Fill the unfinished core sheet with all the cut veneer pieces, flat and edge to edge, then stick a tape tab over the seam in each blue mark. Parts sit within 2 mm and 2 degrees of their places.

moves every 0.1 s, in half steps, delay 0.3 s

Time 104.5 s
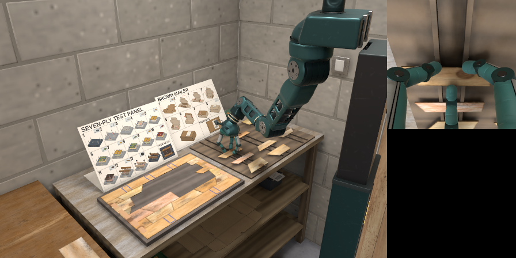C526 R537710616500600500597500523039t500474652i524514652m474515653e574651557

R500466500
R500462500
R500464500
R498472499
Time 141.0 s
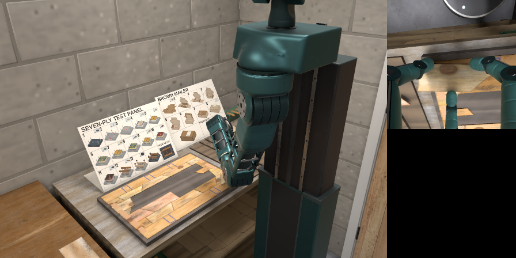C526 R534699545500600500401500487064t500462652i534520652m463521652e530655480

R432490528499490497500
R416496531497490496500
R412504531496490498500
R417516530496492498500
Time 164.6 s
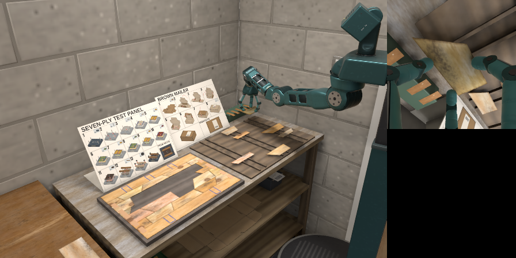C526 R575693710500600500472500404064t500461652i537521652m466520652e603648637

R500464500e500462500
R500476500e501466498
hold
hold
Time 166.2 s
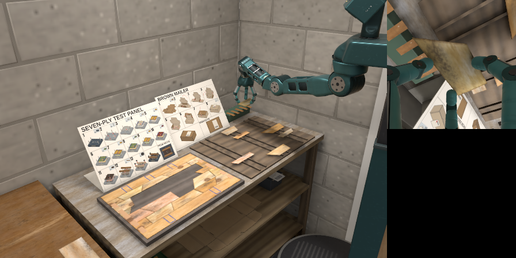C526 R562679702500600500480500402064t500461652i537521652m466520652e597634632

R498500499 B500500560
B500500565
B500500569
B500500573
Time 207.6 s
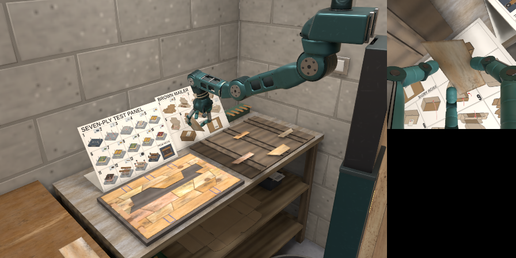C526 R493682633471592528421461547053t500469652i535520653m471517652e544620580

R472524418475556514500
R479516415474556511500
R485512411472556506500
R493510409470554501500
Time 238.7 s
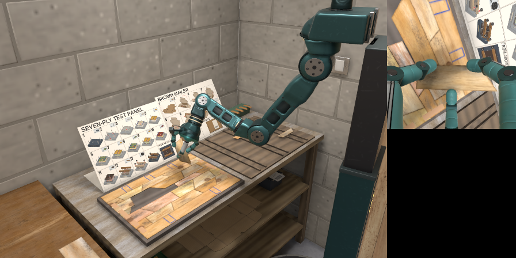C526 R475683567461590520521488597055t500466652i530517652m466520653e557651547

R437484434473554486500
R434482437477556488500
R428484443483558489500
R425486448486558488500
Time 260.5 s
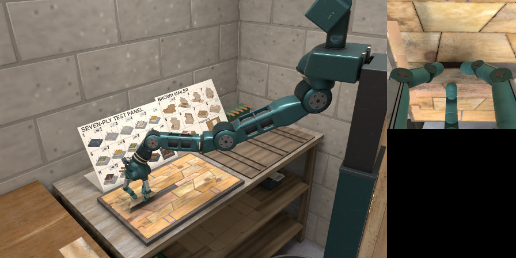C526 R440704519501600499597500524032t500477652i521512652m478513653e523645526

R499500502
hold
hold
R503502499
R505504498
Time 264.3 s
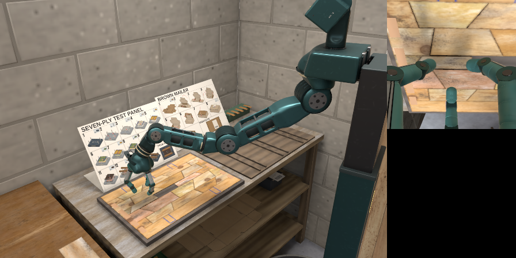C526 R446697524501600499597500524059t500462652i533519652m467519653e527653529

R582500580499510497500
R582500580499512497500
R581500582501512498500
R581500584501514498500
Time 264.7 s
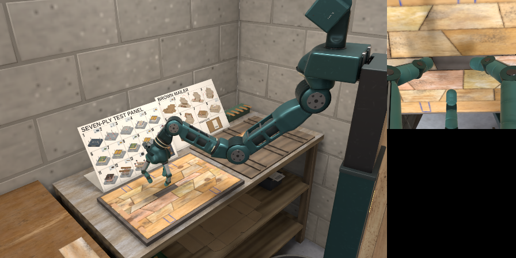C526 R462697540500600499598500518063t500460652i534520652m465520653e539668536

R581500584501516498500
R579500583502516496500
R579500583500518496500
R578500585499518497500
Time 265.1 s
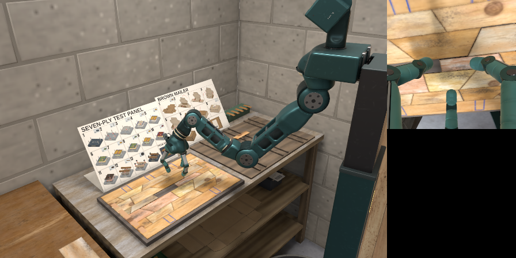C526 R480697558499600499600501507063t500460652i534520652m465520653e550676544

R578500585501520498500
R576502584501520498500
R577502582501522498500
R576500584501522498500
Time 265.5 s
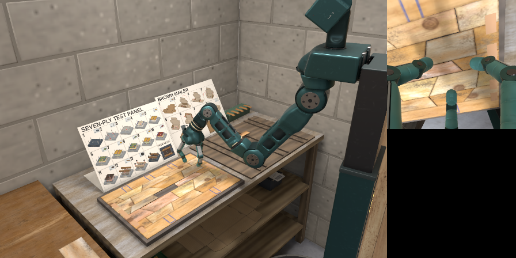C526 R497697576500600499600500493063t500460652i534520652m465520653e559680551

R578500585501522498500
R576500584500522500500
R577500582500524500500
R577500582501524498500
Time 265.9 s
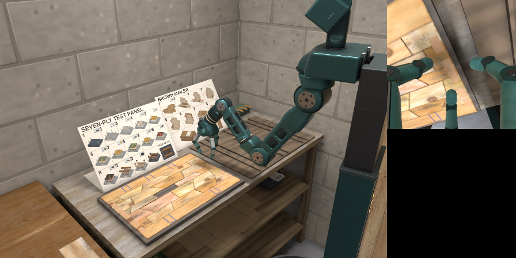C526 R511697592501600499598499479063t500460652i534520652m465520653e566682556

R577500582503522499500
R577500582503522499500
R577500582501522498500
R578500580501520498500
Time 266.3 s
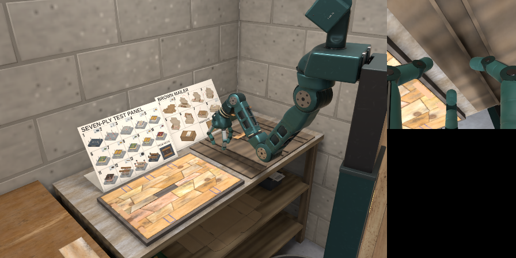C526 R530697612500600499592500461063t500460652i534520652m465520653e575682565

R580500581500518500500
R580500581502518501500
R579500583503518499500
R580502581501516498500
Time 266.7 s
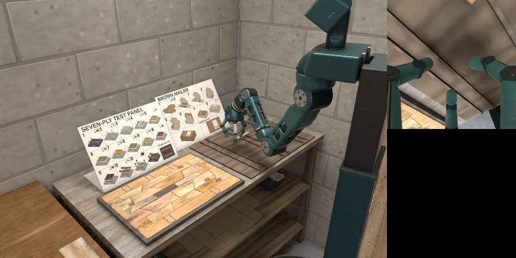C526 R545697628500600499586499449063t500460652i534520652m465520653e580680571

R580500581501516498500
R576500579502514501500
R573502576502512501500
R566502568503510499500
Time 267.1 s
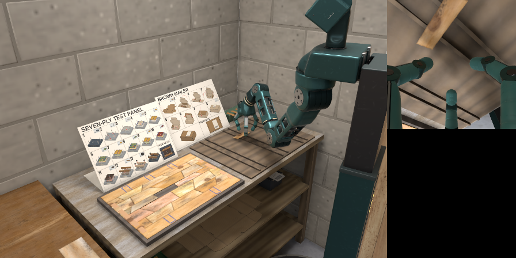C526 R564697648500600499577499437063t500460652i534520652m465520653e589674582

R550502551503506499500
R532502534503504499500
R514502516
hold
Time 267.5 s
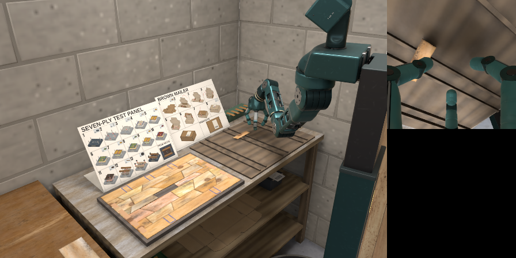C526 R577698662500600499573500431063t500460652i535520652m465520653e594668589

hold
R500500500500500500500
R500500500
hold
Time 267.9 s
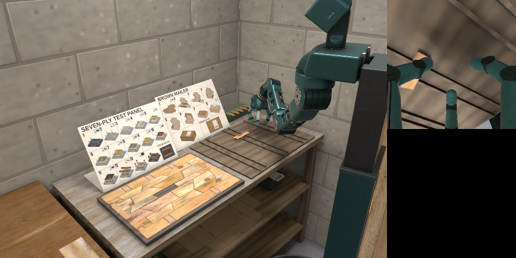C526 R580698665500600500572500431063t500460652i535520652m465520653e596666592

B500500503
B500500510
B500500519
B500500527
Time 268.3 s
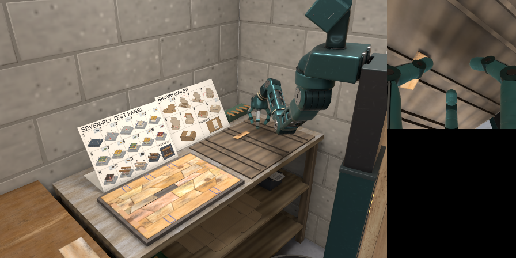C526 R580698665500600500572500431063t500460652i535520652m465520653e596666592

R496500498 B500500534
B500500541
B500500548
B500500554
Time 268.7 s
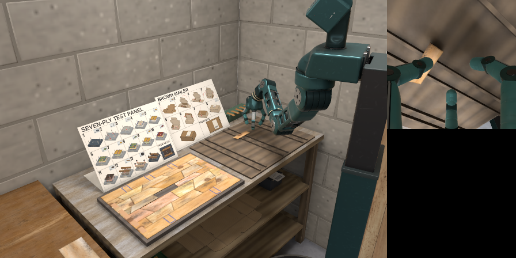C526 R571698662500600500576500435063t500460652i535520652m465520653e593666591

B500500560
R498500499 B500500565
B500500570
B500500573
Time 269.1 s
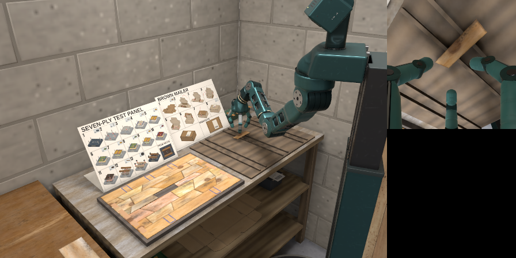C526 R547698652500600500586500449063t500460652i535520652m465520653e579666585

B500500577
B500500580
B500500582
B500500583
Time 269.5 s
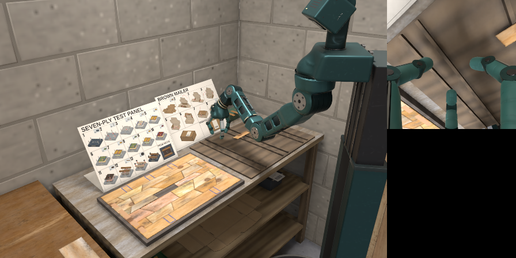C526 R522698636500600500594500466063t500460652i535520652m465520653e569666578

B500500584
B500500585
B500500583
B500500582
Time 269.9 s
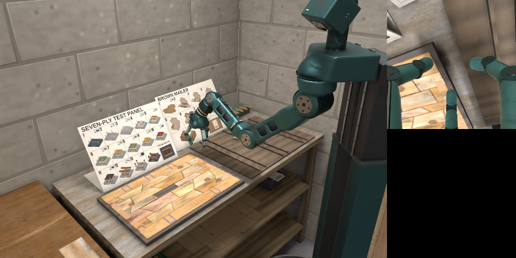C526 R493698605500600500600500494063t500460652i534520652m465520653e553666561

B500500580
B500500577
B500500573
B500500569
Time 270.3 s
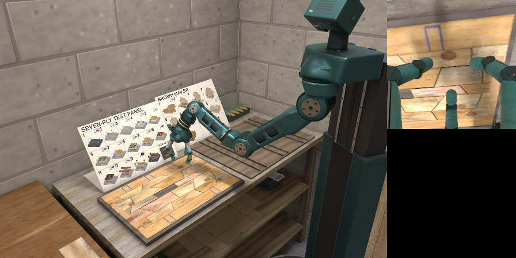C526 R475698572500600500598500519063t500460652i534520652m465520653e544666544

B500500565
B500500559
B500500553
B500500546
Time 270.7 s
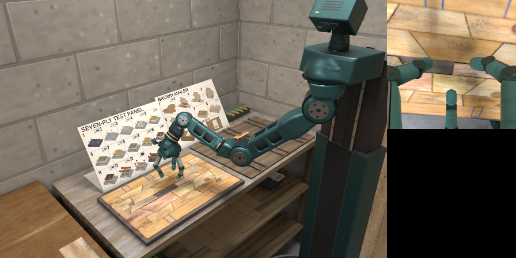C526 R467698542500600500592500539063t500460652i534520652m465520653e540666528

B500500540
B500500533
R501500503 B500500526
B500500518
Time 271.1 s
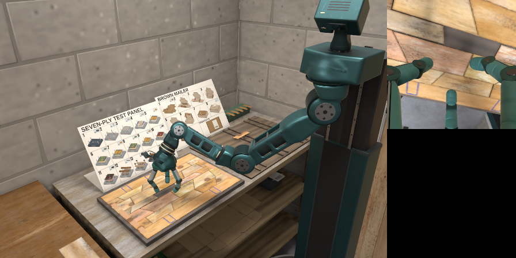C526 R465698520500600500586500552063t500460652i535520652m465520653e540666517

R501500503 B500500510
B503500503
B513500500
R498500499 B529500499
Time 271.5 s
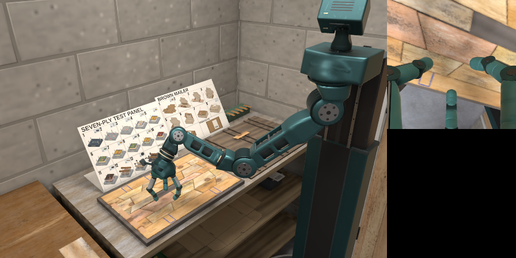C526 R465698511500600500582500557063t500460652i534520652m465520653e540666512

B543500499
B551500499
B550500499
B543500499
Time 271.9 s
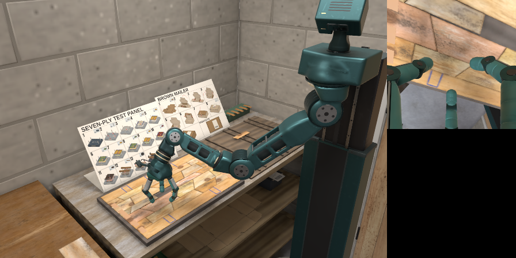C526 R458698504500600500582501557063t500460652i535520652m465520653e532666505

B529500499
B513500499
hold
hold
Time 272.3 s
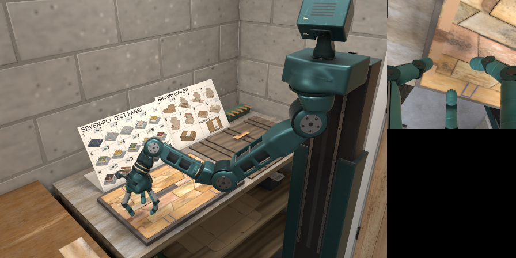C526 R444699491500600500583499556063t500460652i535520652m465520653e519666492

hold
hold
hold
hold
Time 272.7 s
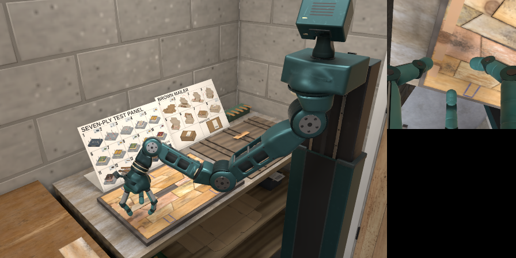C526 R444698491500600500583500556063t500460652i535520652m465520653e519666492

hold
R495500509
R489502517497502501500
R478500529496506500500
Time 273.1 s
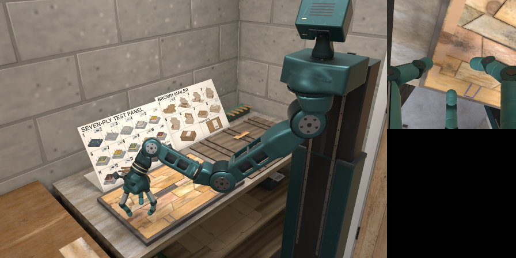C526 R444698491500600500583500556063t500460652i534520652m465520653e519666492

R470498541496508500500
R466502548493508501500
R466508548493508501500
R470522541496508500500
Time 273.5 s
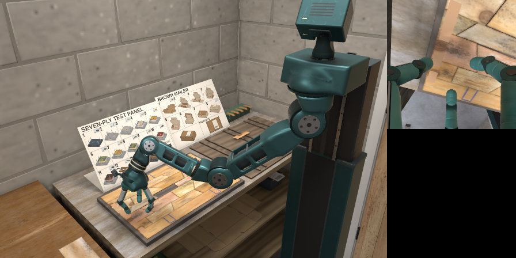C526 R440698497500600498585501553063t500460652i535520652m465520653e516662496

R477534531497506501500
R489532517
R497524505
R500518500
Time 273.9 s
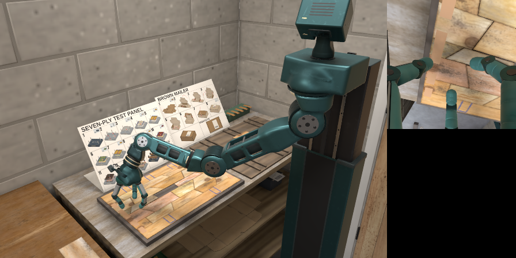C526 R433703506501600493587503549063t500460652i535520652m465520653e512655501

R500516500
R498512499
R500508500
R501502498
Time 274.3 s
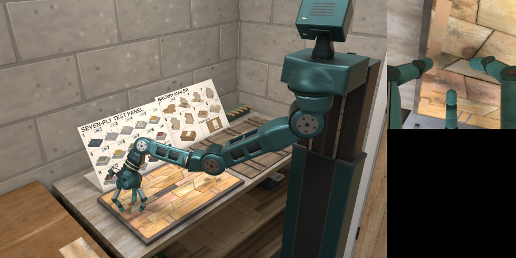C526 R433707506500600493588503548063t500460652i535520652m465520653e512655502

R504500497
R505500496
hold
hold
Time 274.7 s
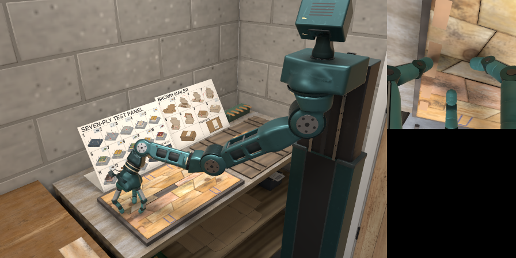C526 R433708506500600493588503548063t500460652i535520652m465520653e512655501

R501498498
R500492500
R500484500
R499472502
R500464500
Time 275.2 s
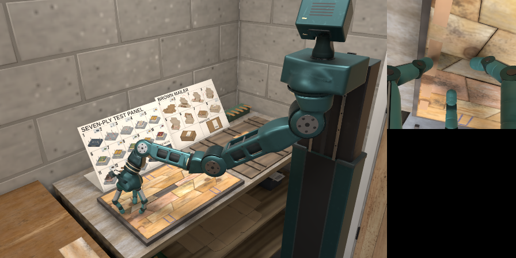C526 R433708506500600493588503548063t500460652i535520652m465520653e513656501

R500464500
R500470500
R500478500
R500486500
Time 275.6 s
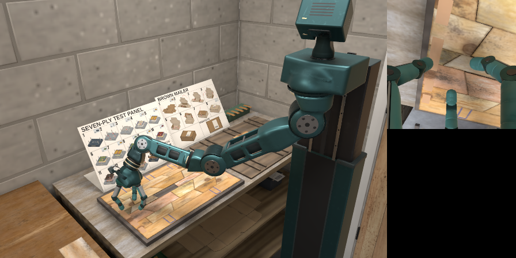C526 R433703506500600493587504548063t500460652i535520652m465520653e512655501

R500492500
hold
hold
hold
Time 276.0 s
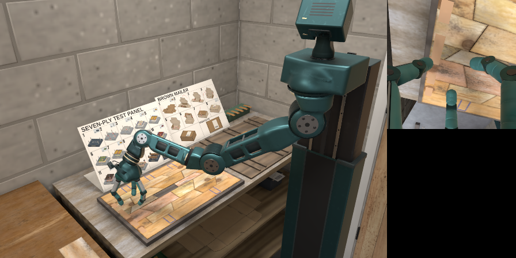C526 R433698506500600493587503548063t500460652i535520652m465520653e511654501

hold
hold
R501500498
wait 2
R502500501
hold
R503500499t500503500i498499500m503498500
R509498491500494500500t500505500i496498500m505497500
R522498480502488501500
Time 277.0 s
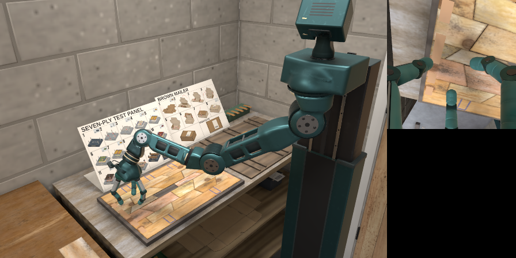C526 R434698506500600493587503548063t500460652i535520652m465520653e512654501

R537498467504480500500t500505500i496498500m505497500
R550500456506472501500t500504500i496498500m504498500
R555500450506470501500t500501500i499499500m502499500
R552502450505470498500t500501500i498499500m502499500
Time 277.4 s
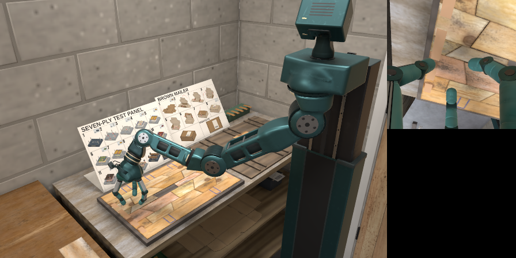C526 R437697503500600494584503554054t500465652i531518652m470518653e514659499

R540502462505476498500t500501500
R526502475503484499500i498499500m502499500
R513500489t500502500m502499500
Rt500501500m499500500
